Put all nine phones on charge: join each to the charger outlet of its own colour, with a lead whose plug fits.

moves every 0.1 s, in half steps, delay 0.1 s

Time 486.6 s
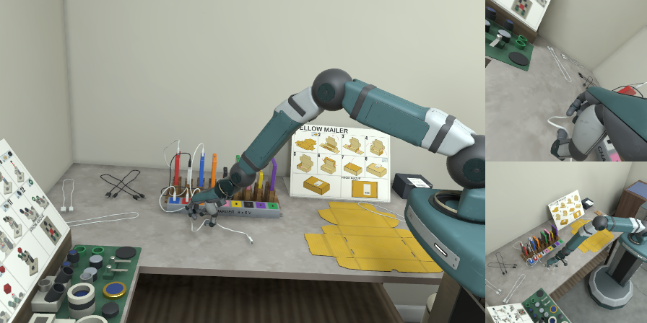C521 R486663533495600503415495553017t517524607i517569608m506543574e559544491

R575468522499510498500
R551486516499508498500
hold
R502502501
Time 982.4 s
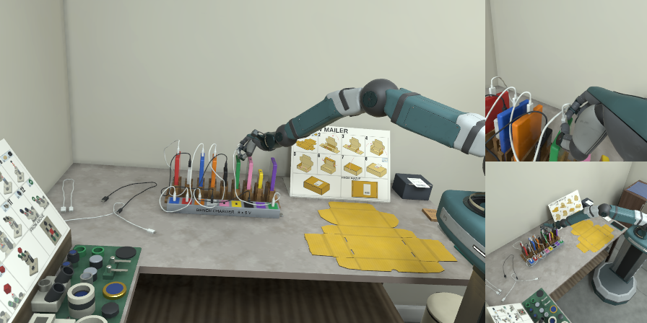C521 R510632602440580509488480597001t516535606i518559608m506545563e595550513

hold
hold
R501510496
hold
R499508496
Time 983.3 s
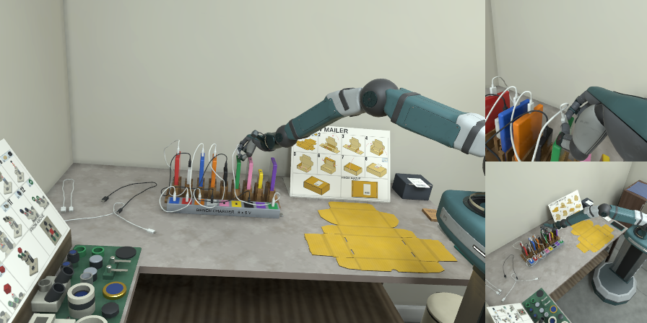C521 R510632601440580509488480597001t516536606i518560608m506545563e595550513

R502508499497506509500
hold
hold
R501508498497504505500
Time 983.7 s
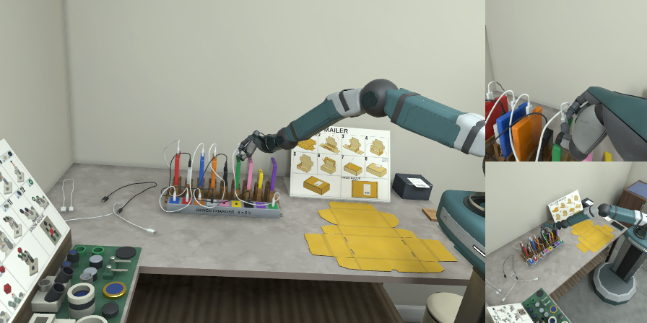C521 R510632602436576510492481598001t517536606i518559608m506545563e595550513

R503508497497506511500
R501508498497504509500
hold
R499506498
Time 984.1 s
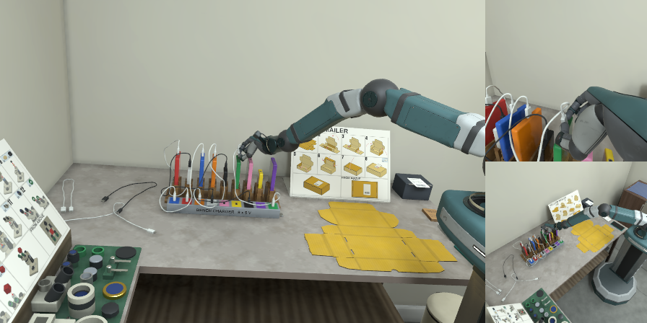C521 R511633602432573511496482598001t518536606i518560608m506545563e596550513

hold
R500506500498500499500
R501506502491502497500
R503506503486504494500
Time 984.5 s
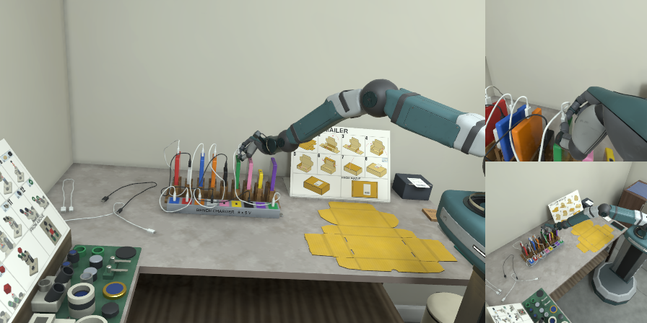C521 R511633602432573510496482598001t518536606i518560608m506545563e596550513

R502506501488502495500
hold
hold
hold
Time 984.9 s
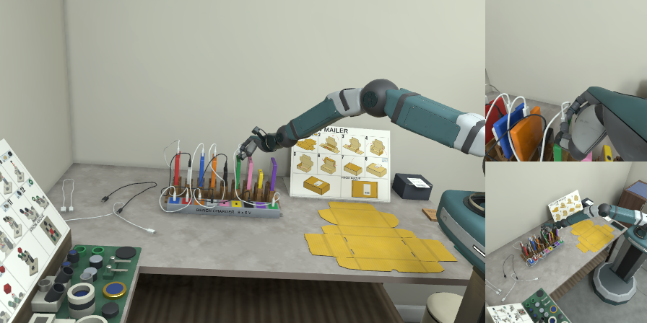C521 R511633602434575506498490599001t518536606i518559608m506545563e596550513

hold
R501506502492500494500
R501506504487502491500
R502506501490502495500
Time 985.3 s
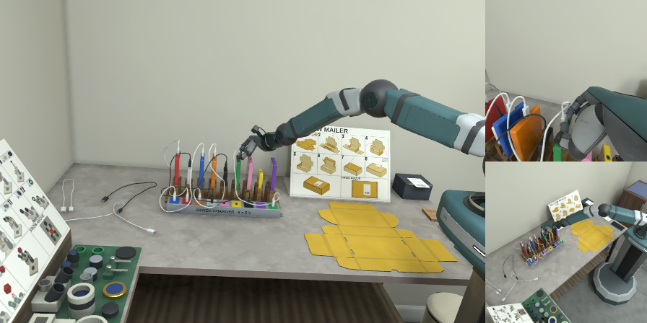C521 R511633602436577504498493600001t518536606i518559608m506545563e596551513

hold
hold
R500506500
hold
R502506501499500498500
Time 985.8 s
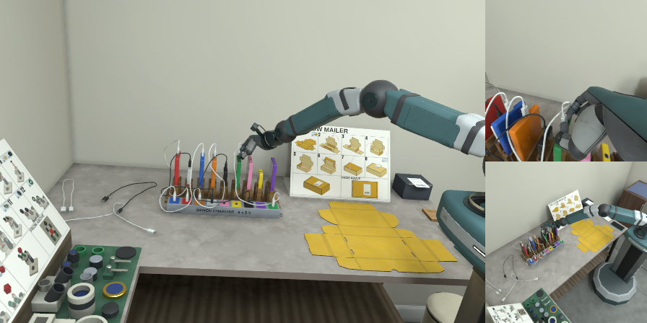C521 R511633602437578502498496600001t519536606i518559608m506545563e596551514

R506506500
R504506501499500498500
hold
hold
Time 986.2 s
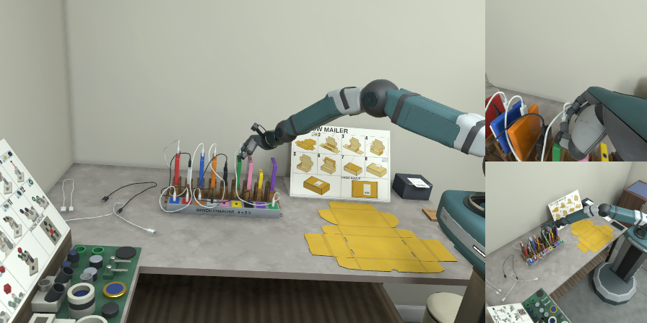C521 R512633602438578502498496600001t519536606i518559608m506545563e596551514

R498506499499498498500t500514493i503485491
R496506499499496496500t501522486i505478484m500500501
R494506500500496494500t502526482i506475480
R494506500500496494500i505474479
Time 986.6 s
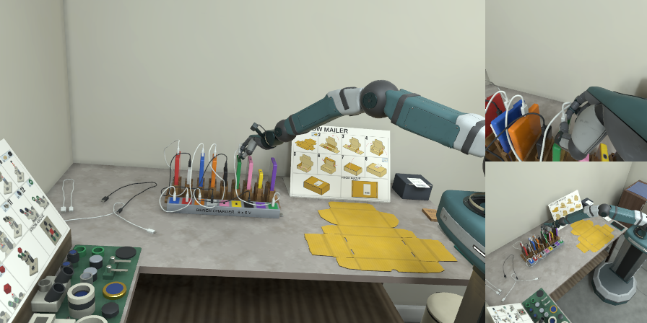C521 R512633602439579501497496600001t519536606i519559608m506545563e596551514

R494506500m500500499
R496508499499496496500
R496508499500496494500t503527481
R498510499
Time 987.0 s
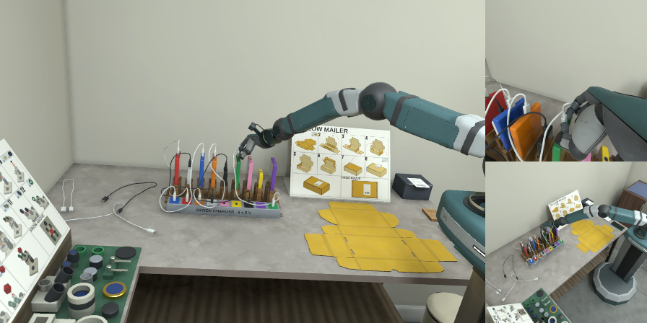C521 R511633602442582500494496600001t518536606i519559608m506545563e595553514

R499512498
R499514498498502501500
hold
R499514498500500500500
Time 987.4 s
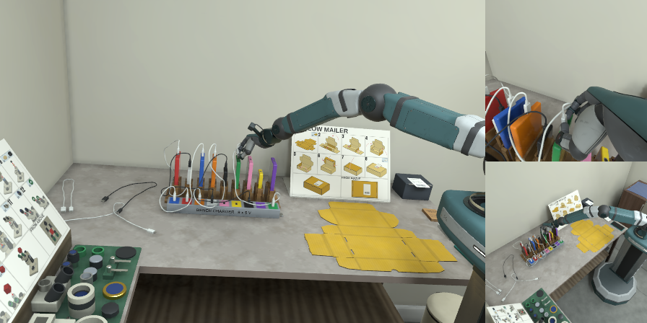C521 R510633602443582500493496600001t517536606i519559608m506545563e595554514

R499514498500500500500
hold
hold
R499518498499504504500
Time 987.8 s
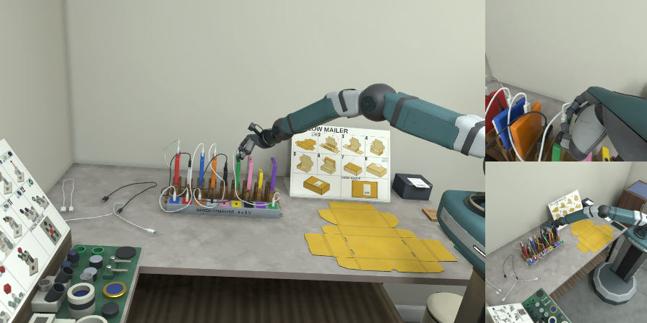C521 R510633602442582500494495600001t517536606i519559608m506545563e595553514

R499520496501506510500
R499522496501504510500
R499524496502502506500
R498526494502498499500
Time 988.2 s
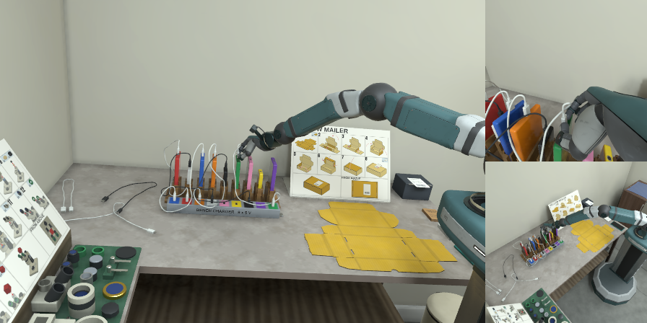C521 R510634602437578503497493600001t517536606i519559608m506545563e595553514

R496528495501496496500
R496530495500496494500
R496532495
hold
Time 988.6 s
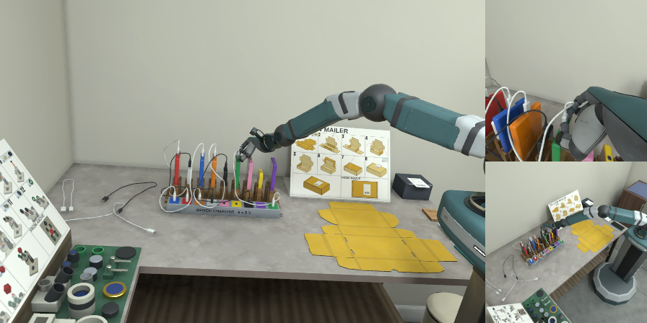C521 R510635602438579504495491599001t518536606i519559608m506545563e595554514

R498522494498502501500
hold
R497522497498500499500
hold
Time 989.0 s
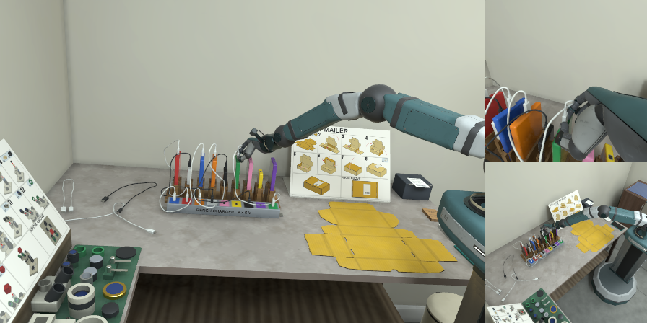C521 R510635602438578504495491600001t518536606i519560608m506545563e595554514

hold
R499512498
R500504500t503521486i504479486
R501502502500500500500t501508496i501492496
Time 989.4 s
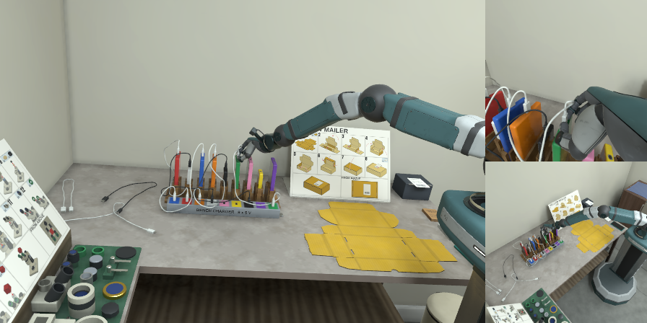C521 R510635602438579503495492600001t518536606i519559608m506545563e595554514

R500502500t500499500i500501500
Rt500496501i500503500
Rt500494501i500505500
Rt499490501i499509499m500499505
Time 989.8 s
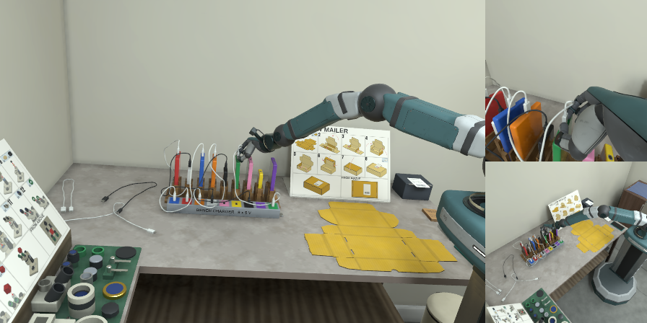C521 R510635602438578504495492600003t518534606i519561608m506545563e595554514

Rt499489501i499507499m500498507
Rt499489502i499504500m500498508
R502498501t498492500i499500500m500500506
R518472499500502500500m500501505
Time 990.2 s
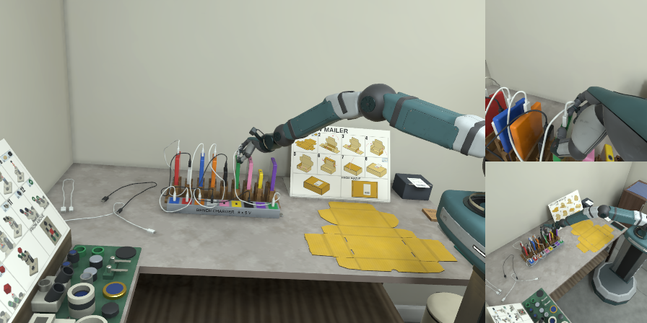C521 R510635602438578504495492600016t518524607i518569608m506542570e595553514

R534444494
R535430477500502500500t500503500
R530434460500500500500t500505500
R522440448500498500500
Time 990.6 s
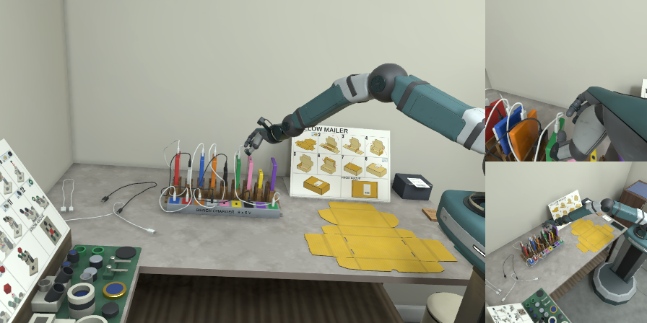C521 R517624599438578505497492600019t517522607i517568608m506544574e598540512

R517448443499496498500t500503500
R509470460
R500490485
hold
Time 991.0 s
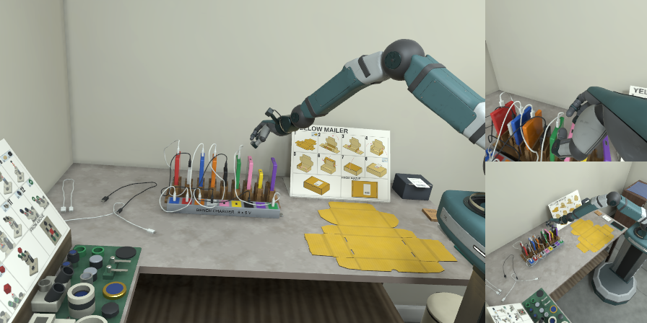C521 R520615590438578504495492600015t517526607i517568608m506544574e601525506

hold
R493526469501494498500t500499500i500501500
R484552438502488493500
R481564428502484491500
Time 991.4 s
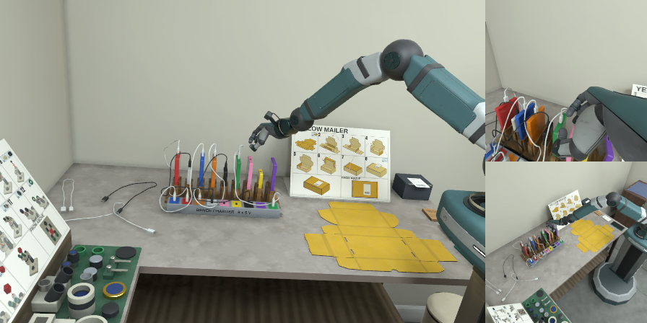C521 R519619585439580502492491599015t517526607i517568608m506544574e601525506

R483564428503484491500
R487564427503484491500
R489564428502484491500
R487564427502484491500
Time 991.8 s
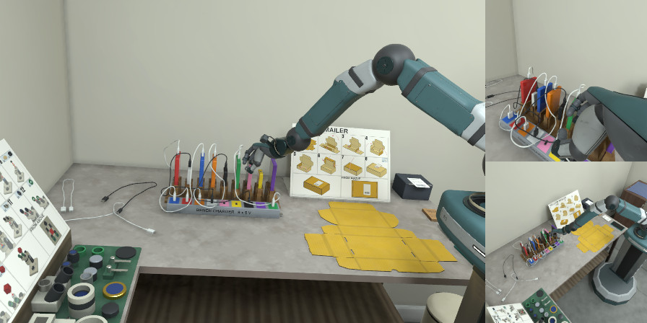C521 R516633570445584497479490597016t517525607i517569608m506544574e596528503

R489562428503484491500
R493564427503484491500
R495560433504484493500
R496538457503490495500
